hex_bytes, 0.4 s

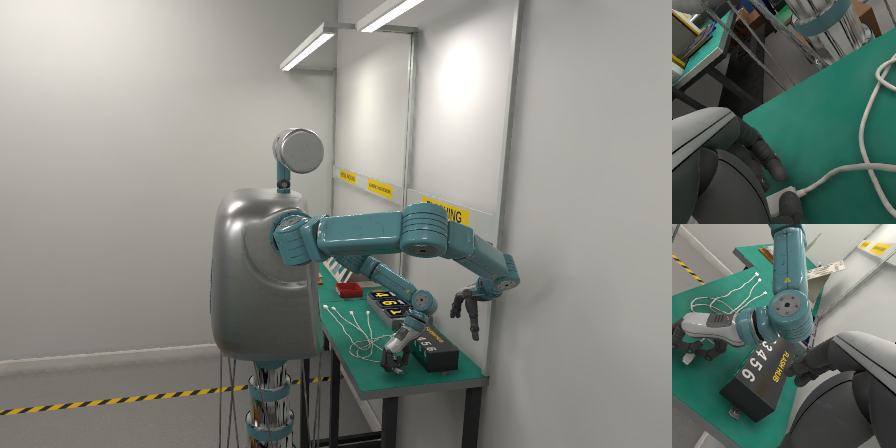R 354 495 1190, -2 99 11, -22 -12 97, 96, tips 15 -12 123, 21 106 124, 4 106 125. L 196 701 1316, 5 100 3, 80 -6 60, 5, tips 18 -33 107, 18 -61 108, 6 -44 74. Base. Camera 706, 0 19 98, 100 -2 0

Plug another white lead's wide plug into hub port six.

8008008008008008000008008008008008008008008008008577FE83983B7FA800F32800800800800800800800800800800800800
